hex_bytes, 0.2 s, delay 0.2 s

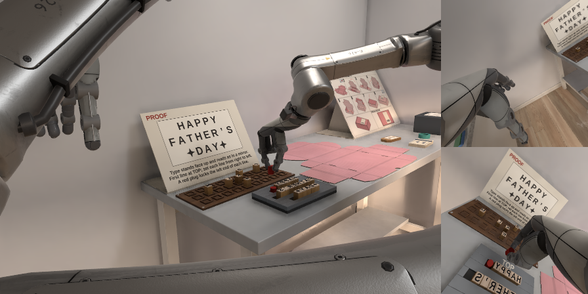R 123 286 884, -3 100 3, -62 -4 79, 2, tips 16 38 134, 18 64 135, 7 47 69, -11 46 61. L -184 84 432, 0 100 0, 68 0 -73, 104, tips 9 10 133, 25 -112 135, 6 -113 135, -11 -113 131. Base. Camera 364, -1 25 97, 100 5 0

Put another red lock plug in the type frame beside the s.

8D96F4859800800800FFF8008008008008008008008008008008008007FA7FE803800800800000800800800800800800800800800800800800800800800
